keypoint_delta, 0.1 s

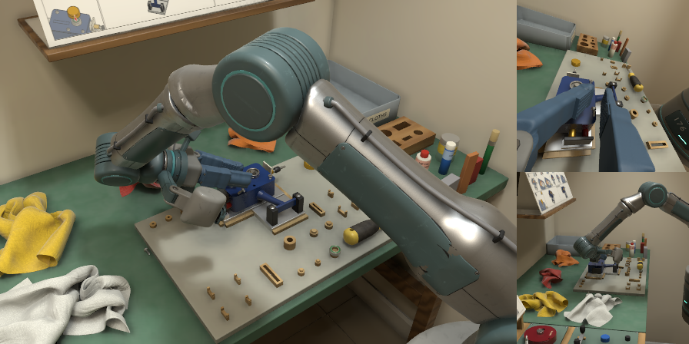R -27 579 741, 85 42 33, 38 -3 -93, 16. Base. Camera 695, 0 60 80, 100 0 0

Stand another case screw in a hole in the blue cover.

R520468504456564489460563491 B500500500
